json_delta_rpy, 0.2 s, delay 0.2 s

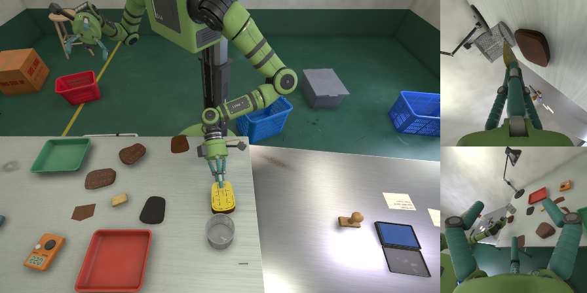R 407 -43 352, 44 89 -7, 89 -45 -11, 102. L 343 494 68, 51 73 -46, -26 -37 -89, 4. Camera 563 709 681, -43 -43 -80, -71 71 0

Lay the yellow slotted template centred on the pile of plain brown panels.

{"left": {"position": {"x": 0.1, "y": -0.1, "z": 0.5}, "grip": 0.00}}
